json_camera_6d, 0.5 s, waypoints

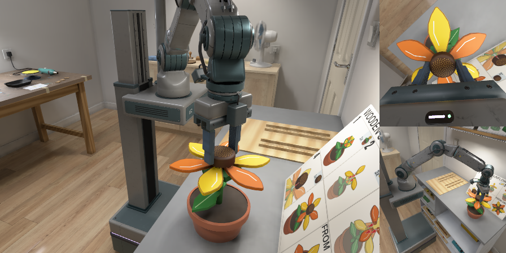R 65 54 516, 0 91 41, 80 -25 54, 57. Base. Camera 460, 0 -91 -41
{"arm": {"position": [0.065, 0.054, 0.516], "rotation": [-0.597, -0.326, 0.733, 0.802, -0.248, 0.543], "gripper": 0.057}, "base": [0.000, 0.000, 0.000]}

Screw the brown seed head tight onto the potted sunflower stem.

{"arm": {"position": [0.066, 0.059, 0.518], "rotation": [-0.314, -0.390, 0.866, 0.950, -0.132, 0.285], "gripper": 0.044}, "base": [0.000, 0.000, 0.000]}
